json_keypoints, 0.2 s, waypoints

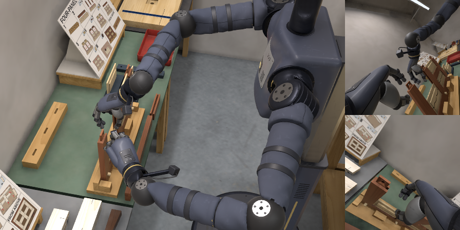R 600 102 1042, 0 0 -100, 100 -8 0, 32, tips 15 23 124, 24 70 125, 6 70 125, -10 40 66, -21 39 59. L 537 258 1114, 39 -60 -70, -38 58 -72, 35, tips 15 -22 125, 24 -72 126, 6 -72 125, -9 -40 66, -21 -39 60. Camera 353 1106 2125, 3 -71 -71, -99 -9 5
{"right": {"points": [599.9, 102.7, 1161.8, 573.6, 104.7, 1041.9, 625.5, 100.3, 1041.7], "thumb": [14.7, 23.1, 123.9], "index": [23.6, 70.1, 125.2], "middle": [6.4, 70.4, 125.3], "ring": [-9.7, 40.0, 66.2], "little": [-21.1, 39.4, 59.2]}, "left": {"points": [490.0, 330.1, 1197.0, 526.6, 273.9, 1093.8, 547.4, 241.8, 1133.3], "thumb": [14.7, -21.9, 124.6], "index": [23.7, -71.9, 125.9], "middle": [6.4, -71.8, 125.4], "ring": [-9.5, -40.0, 65.7], "little": [-21.3, -38.7, 59.5]}}

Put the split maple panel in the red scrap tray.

{"right": {"points": [599.8, 102.8, 1114.6, 573.6, 105.0, 994.6, 626.0, 100.6, 994.6], "ring": [-9.8, 40.0, 66.2], "little": [-20.8, 39.5, 59.3]}, "left": {"points": [490.2, 330.1, 1196.8, 526.8, 273.9, 1093.6, 547.6, 241.9, 1133.0], "thumb": [14.9, -21.5, 124.7], "index": [23.6, -71.1, 126.1], "middle": [6.3, -71.3, 125.3], "ring": [-9.5, -40.0, 65.9], "little": [-21.2, -38.7, 59.5]}}
